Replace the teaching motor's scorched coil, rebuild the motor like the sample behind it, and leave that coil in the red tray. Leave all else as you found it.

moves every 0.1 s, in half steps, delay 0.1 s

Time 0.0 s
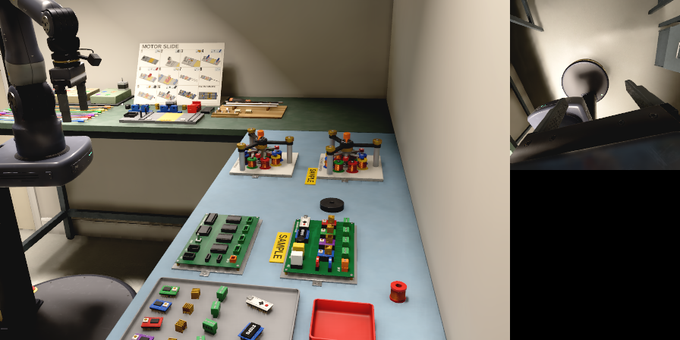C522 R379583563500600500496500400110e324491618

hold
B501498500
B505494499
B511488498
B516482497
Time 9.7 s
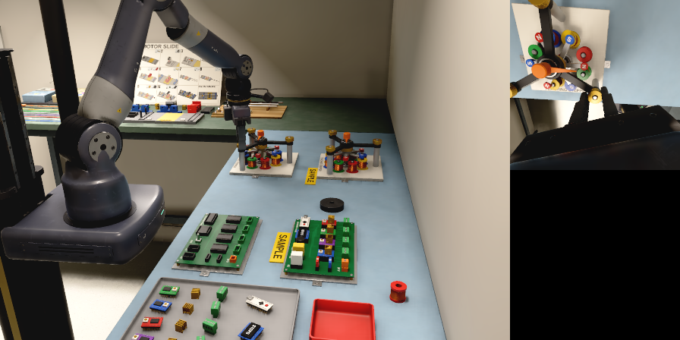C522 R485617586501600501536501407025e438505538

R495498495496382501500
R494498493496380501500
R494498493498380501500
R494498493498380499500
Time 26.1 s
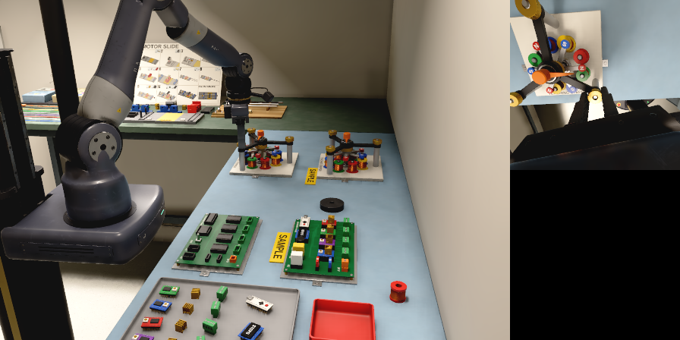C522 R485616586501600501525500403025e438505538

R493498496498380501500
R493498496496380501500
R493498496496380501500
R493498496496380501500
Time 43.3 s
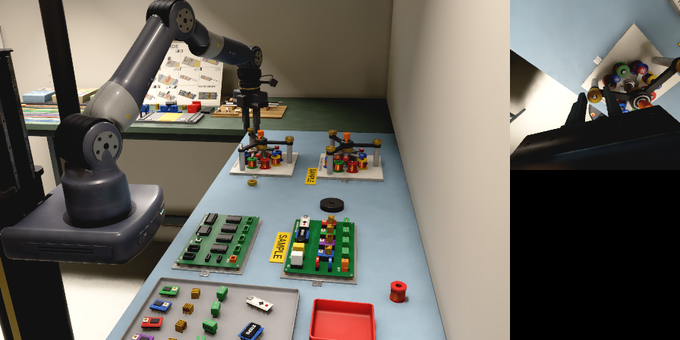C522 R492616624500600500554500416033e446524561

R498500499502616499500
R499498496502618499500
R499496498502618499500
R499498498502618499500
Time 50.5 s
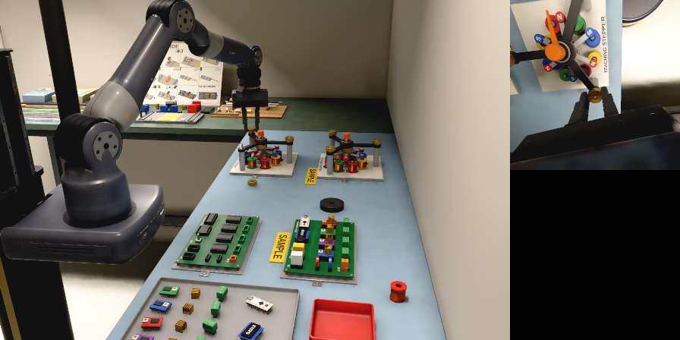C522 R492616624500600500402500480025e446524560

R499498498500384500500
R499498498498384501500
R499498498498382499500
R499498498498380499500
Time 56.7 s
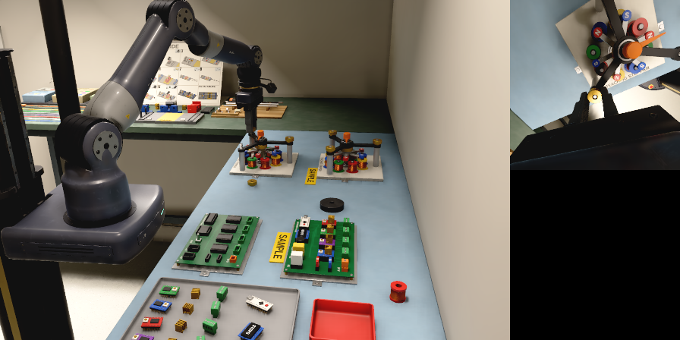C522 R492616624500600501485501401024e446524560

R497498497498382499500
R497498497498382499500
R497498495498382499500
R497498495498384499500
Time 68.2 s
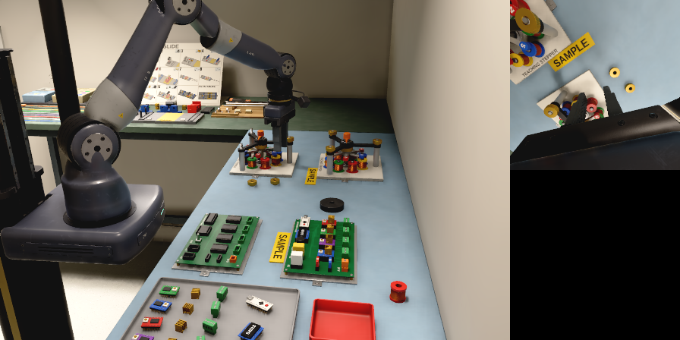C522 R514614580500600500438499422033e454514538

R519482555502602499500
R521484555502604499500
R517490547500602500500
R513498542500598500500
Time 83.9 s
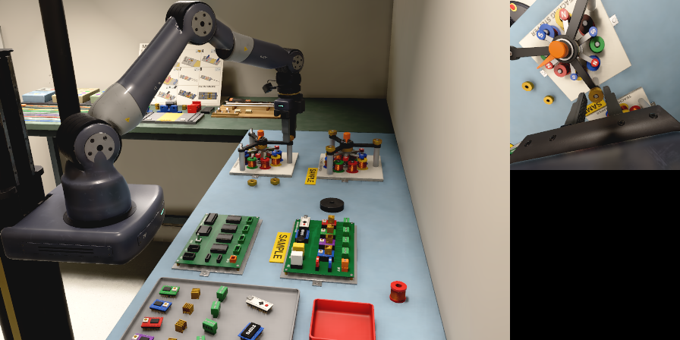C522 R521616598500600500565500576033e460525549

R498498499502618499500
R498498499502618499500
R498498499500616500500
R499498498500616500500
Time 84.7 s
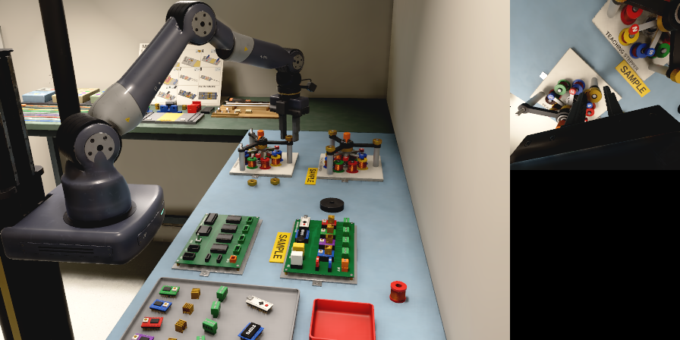C522 R521616598500600500559500420033e460525549

R498498499500616500500
R498500499502618499500
R498498499502616499500
R499498498502616499500
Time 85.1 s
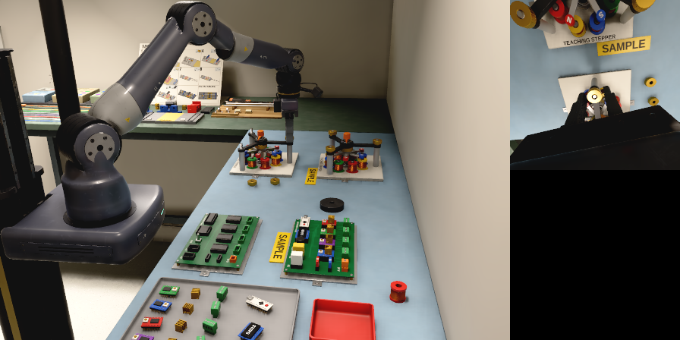C522 R521616599500600500475500403033e460525549

R499498498502616499500
R499498498500618500500
R498498499500618500500
R498498499502616499500
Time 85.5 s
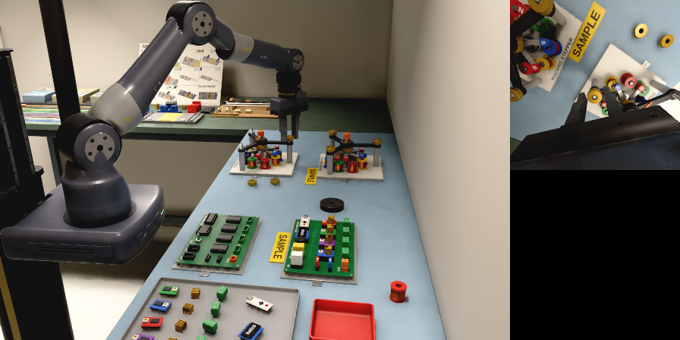C522 R521616599500600500409500458033e460525549

R498498499502618499500
R499498498502610499467
R498498499500568500500
R498498499500524500500
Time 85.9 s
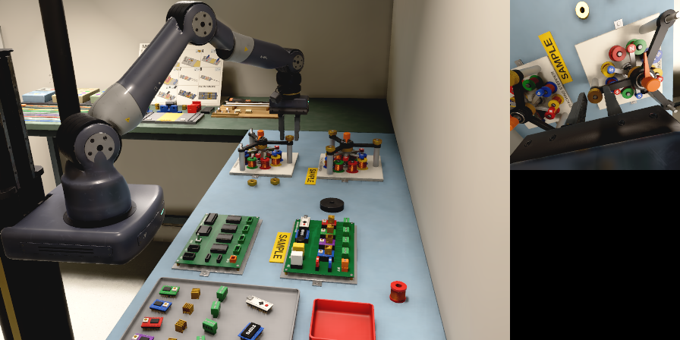C522 R521616599500600500408500538025e460525549

hold
hold
hold
R499498498500450500500
R499498498500400500500
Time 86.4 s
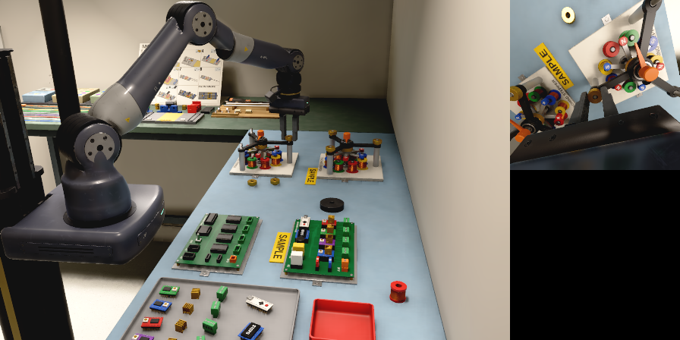C522 R521616599500600500407500537024e460525549

R498498499500386500500
R498498499500382500500
R498498499500384500500
R497498497498382501500
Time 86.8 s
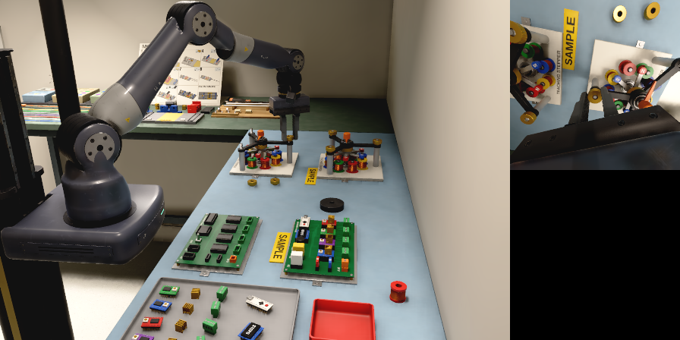C522 R521616599500600500412500453024e460525549

R497498497498384499500
R497498497500384500500
R495498497500382500500
R495498497498382501500
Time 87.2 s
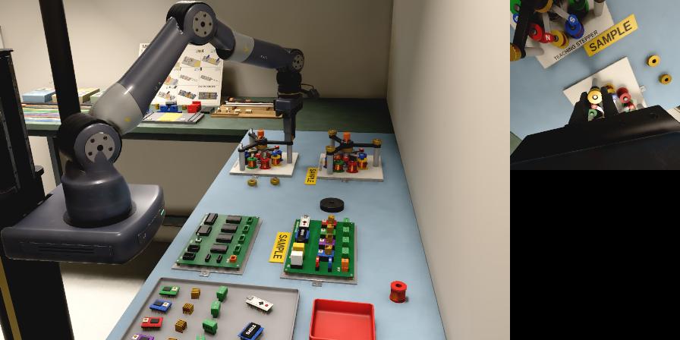C522 R521616599500600501481501402024e460525549

R495498497498382501500
R495498495498382501500
R497498495498382501500
R497498495498382501500
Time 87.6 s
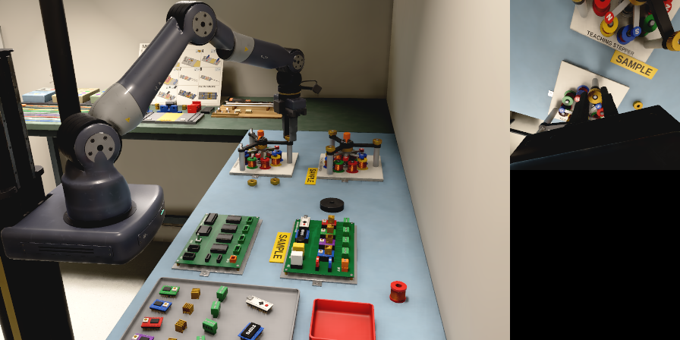C522 R521616599500600501565501424024e460525549

R497498495498384499500
R497498495498384499500
R497498495498382499500
R497498495498382499500
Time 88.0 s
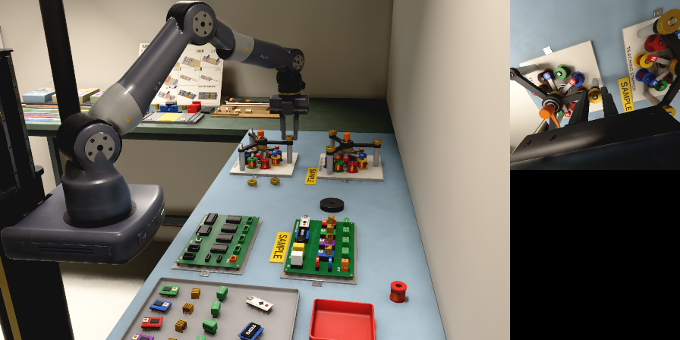C522 R521616599500600501600500502024e460525549

R498498494498382499500
R498498494498382499500
R498498494498384499500
R498498494499382498500
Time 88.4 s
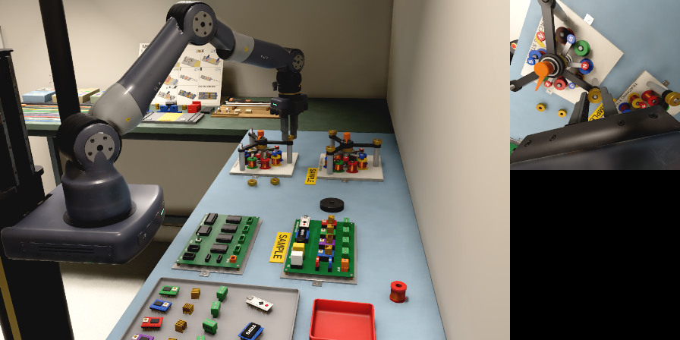C522 R521616599500600500560500580024e460525549

R498498494499382498500
R499498496498390499500
R499498496499432498500
R499498496500484500510
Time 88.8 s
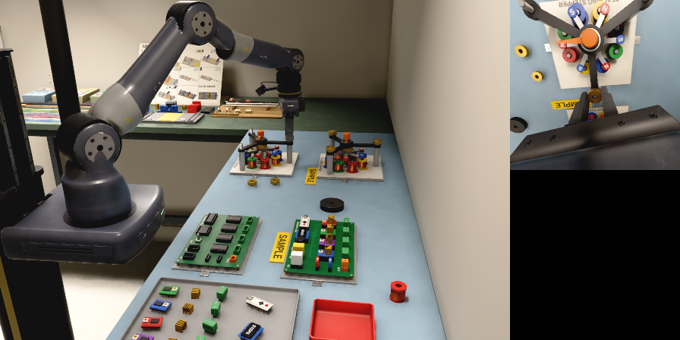C522 R521615599500600500483500599024e460525549

R499498496500546500509
R499498496500594500500
R499498498500614500500
R500498500500618500500
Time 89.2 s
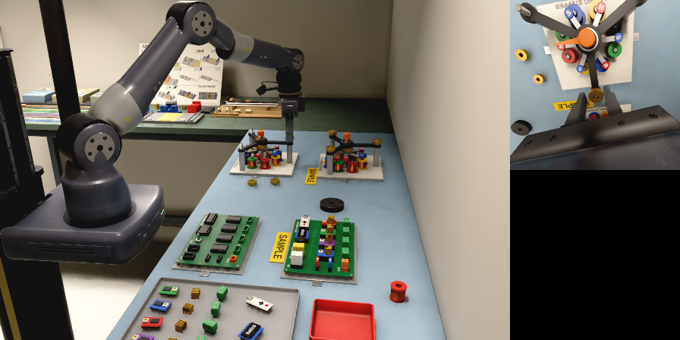C522 R521615598500600500526500597033e460525548

R498498499500616500500
R498498499500618500500
R498498499502618499500
R498498499502618499500
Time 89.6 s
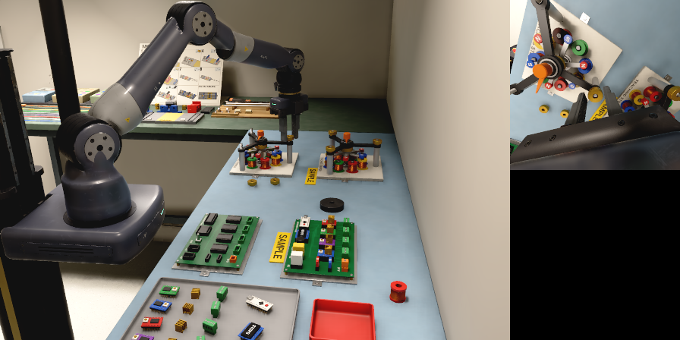C522 R521615599500600500592500540033e460525549

R499498498500616500500
R499498498500616500500
R498498499500618500500
R498498499500616500500
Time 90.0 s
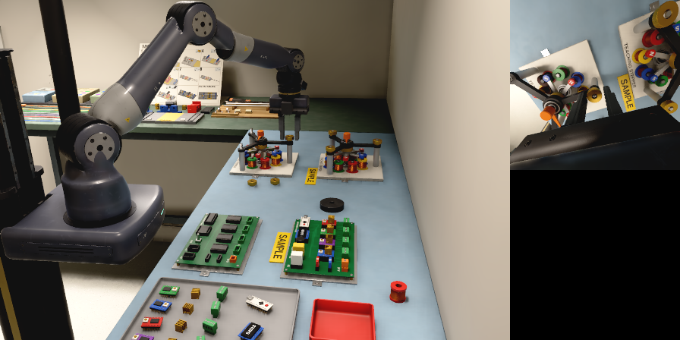C522 R521615598500600500588500453033e460525549

R498498499502616499500
R498498499502616499500
R499498498500618500500
R499498498500616500500
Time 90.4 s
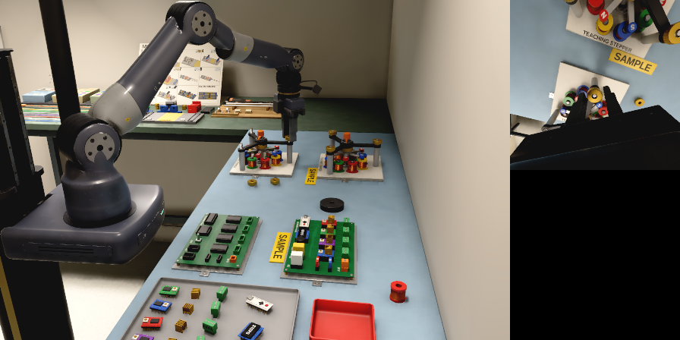C522 R521615599500600500520500402033e460525549

R498498499502618499500
R498498499502620499500
R499498498502618499500
R499498498500618500500
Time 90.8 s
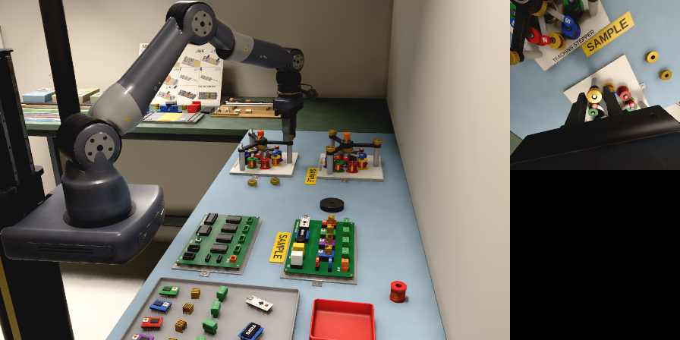C522 R521615599500600500436500423033e460525549

R497498497500618500500
R498498499502616499500
R498498499502618499500
R499498498500608500467
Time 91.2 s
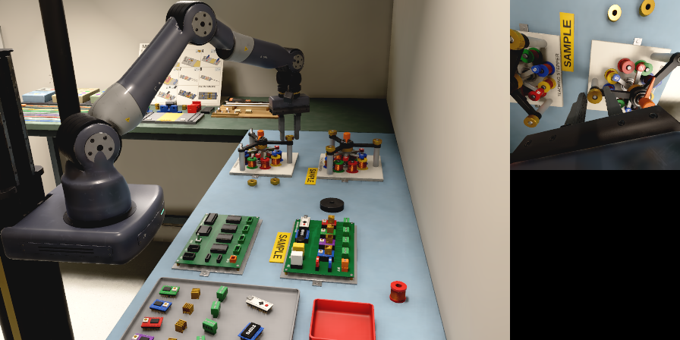C522 R521615598500600500400500502033e460525548

R499498498500566500500
R498498499500522500500
hold
R499498498500492500500
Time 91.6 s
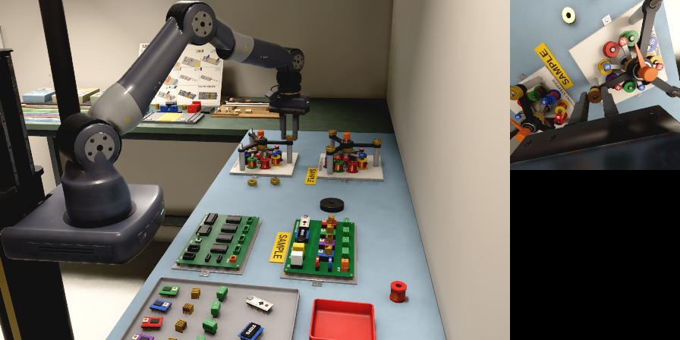C522 R521615599500600500409500542025e460525549

R499498498500450500500
R499498498499406498500
R498498499500386500500
R498498499500382500500
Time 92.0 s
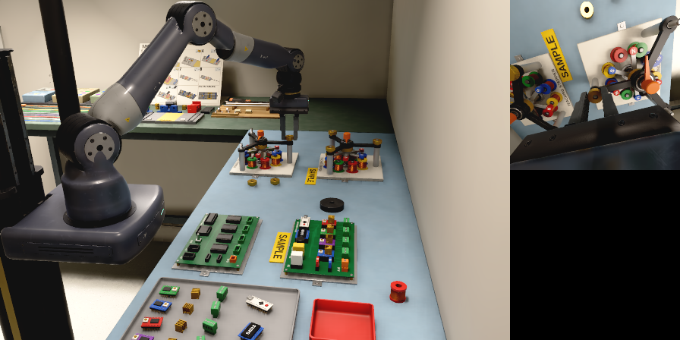C522 R521615599500600500400500495025e460525549

R498498499500384500500
R498498499500384500500
R497498497500382500500
R497498497499382498500
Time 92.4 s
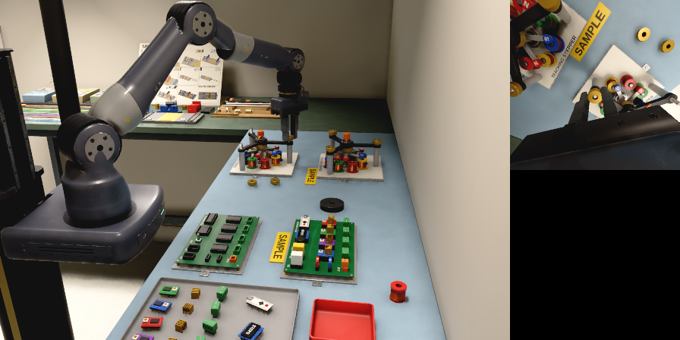C522 R521615599500600500441500419025e460525548

R495498497498384499500
R495498497498384501500
R495498497498384501500
R495498495498382501500
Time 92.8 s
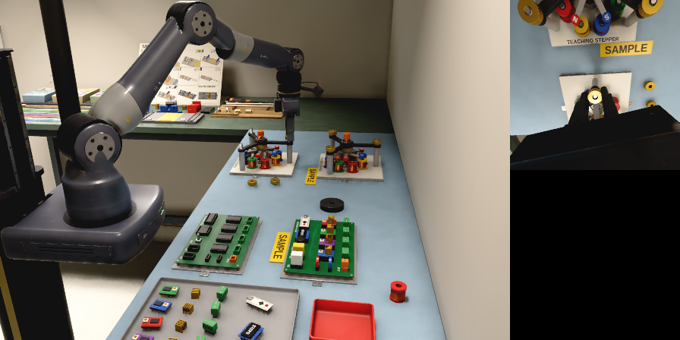C522 R521615599501600501525500403024e460525549

R497498495498382501500
R497496495498382501500
R497496495498384501500
R497494495498382499500
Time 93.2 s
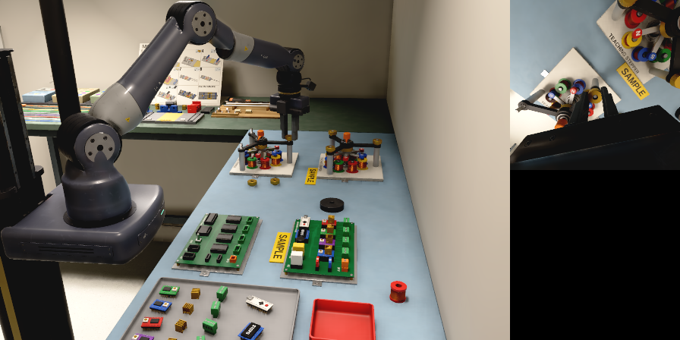C522 R521615599500600501591501459024e460525548

R497494495498382499500
R498492494498382499500
R498492494498384499500
R498490494498382499500
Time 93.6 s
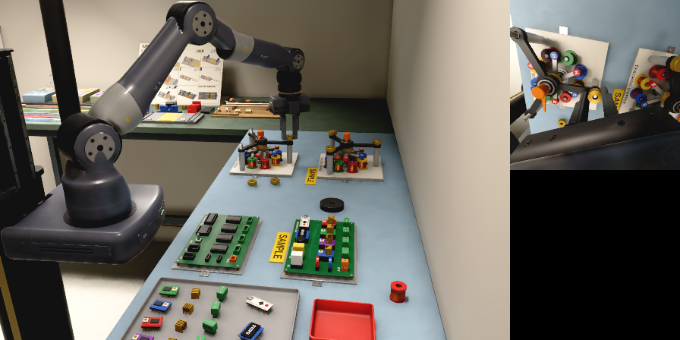C522 R521615599499600501589500546024e460525548

R498490494498382499500
R499496496499384498500
R499498496499382498500
R499498496498392501500
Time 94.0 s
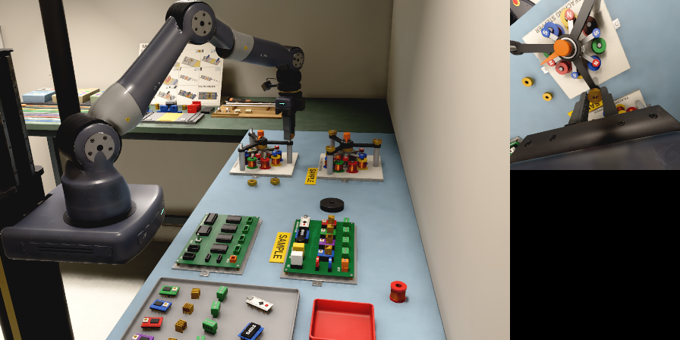C522 R521614599500600501520499598024e459524548

R499498496498434501500
R499498496500476500500
hold
hold
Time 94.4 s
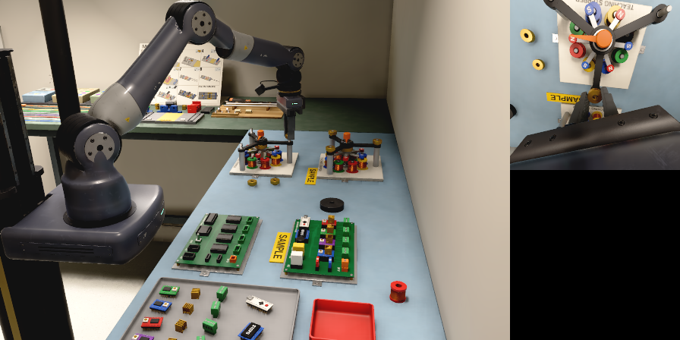C522 R521614599500600500479500598024e460525548

R499486496
R498476494499504498500
R499474480499524498500
R498482463500548500500
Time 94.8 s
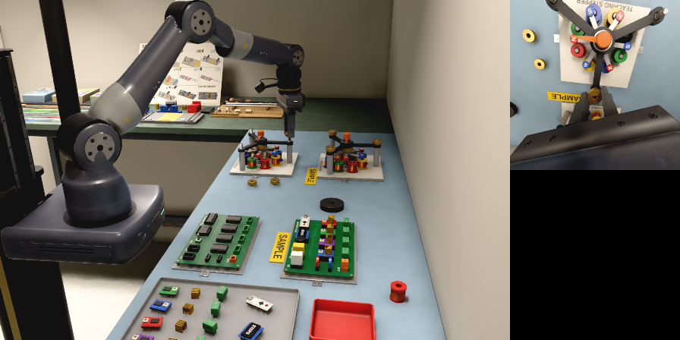C522 R521611598500600500482500598024e458522547

R498498445500576500500
R495516433500598500500
R495526427502608499500
R496530429502608499500
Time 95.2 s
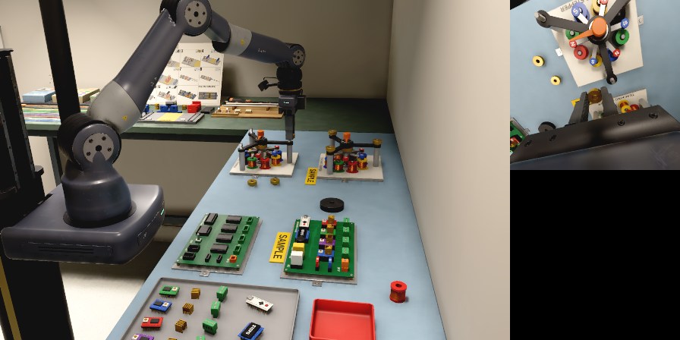C522 R520613585500600500543500590024e457517540

R496532431500608500500
R496534431500608500500
R497536433500606500500
R495540433500610500500
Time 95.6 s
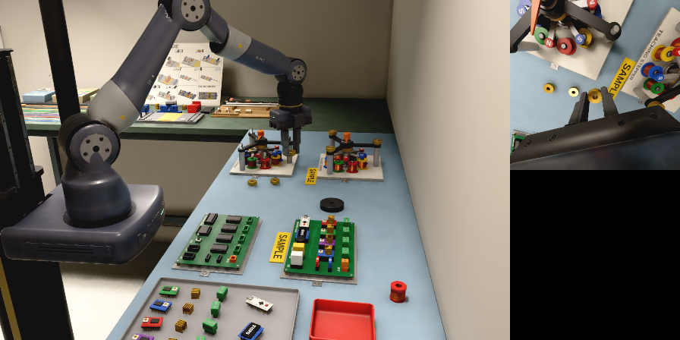C522 R520620570500600500595500530024e459515534

R495540443500610500500
R496540455500606500500
R499538471500584500500
R498536484500560500500
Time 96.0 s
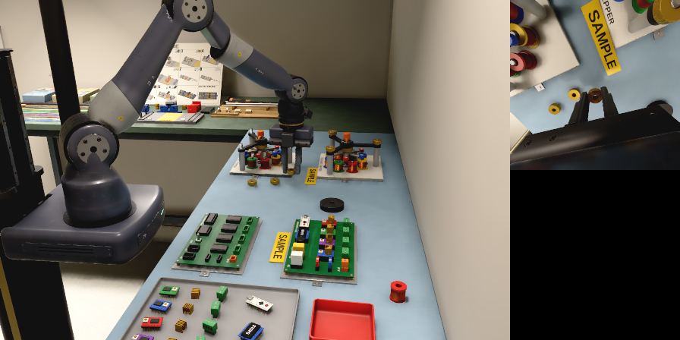C522 R520630559500600500588500452024e462517531

R498528492500532500500
R497520497502510499500
R499510498
R499502498500500500500
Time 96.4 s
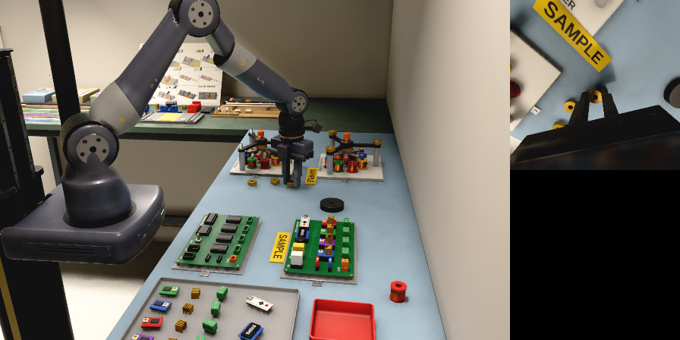C522 R519636558500600500576500435024e464519531

hold
hold
R498500499500500500510
R498500499500500500509
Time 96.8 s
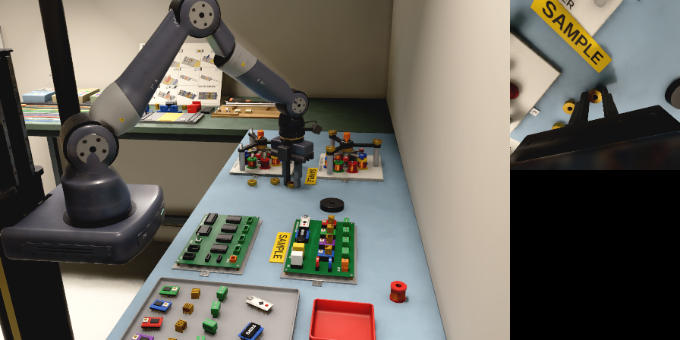C522 R520636558500600500576500435025e464519531

hold
hold
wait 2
R499484498
R498470501500504500500
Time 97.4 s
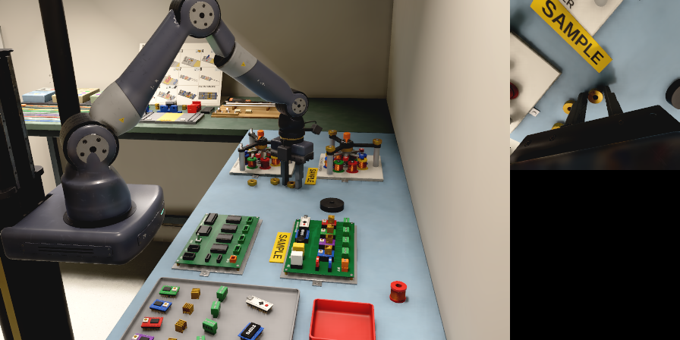C522 R520636558500600500576500435033e464519531

R492454510500522500500
R486442524502546499500
R477438547502576499500
R470442566500598500500
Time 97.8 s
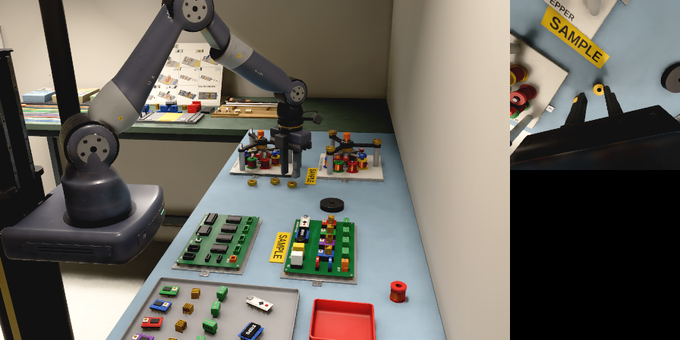C522 R518625562500600500557500418033e457513532

R464450574500606500500
R463456578500610500500
R461460581502612499500
R463464578502610499500
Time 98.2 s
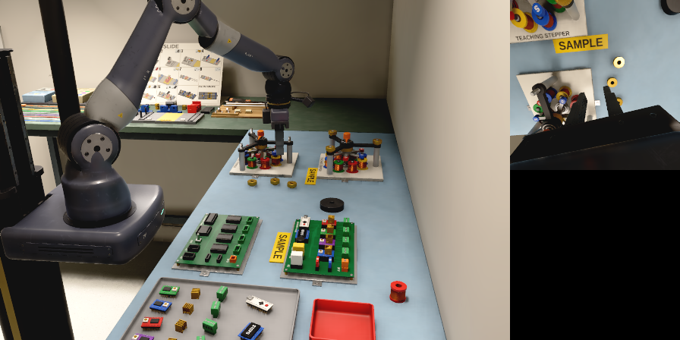C522 R510615579500600500479500402033e451511538

R464464576502608499500
R466466573502608501500
R471470562502610501500
R477476547500606500500
